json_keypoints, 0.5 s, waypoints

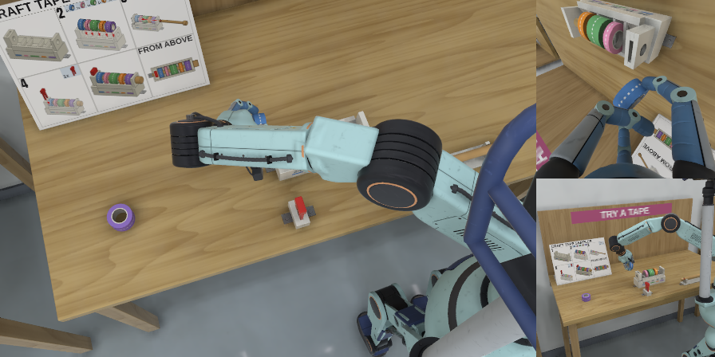R 446 379 161, 32 -57 -76, 41 80 -43, 52, tips 0 28 102, 33 16 148, -33 15 148. Base. Camera -21 514 1189, 32 -11 -94, -29 -96 1
{"arm": {"points": [407.0, 447.4, 251.8, 431.2, 350.2, 176.6, 460.5, 407.7, 145.8], "thumb": [0.0, 28.3, 102.4], "index": [33.0, 15.5, 147.9], "middle": [-33.2, 15.1, 147.8]}, "base": [0.0, 0.0, 0.000]}

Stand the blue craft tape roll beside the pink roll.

{"arm": {"points": [414.2, 394.7, 262.3, 417.2, 299.1, 184.5, 420.0, 344.1, 150.1], "thumb": [0.0, 28.2, 102.4], "index": [21.2, 13.4, 145.6], "middle": [-21.0, 12.8, 145.4]}, "base": [0.0, 0.2, 0.000]}
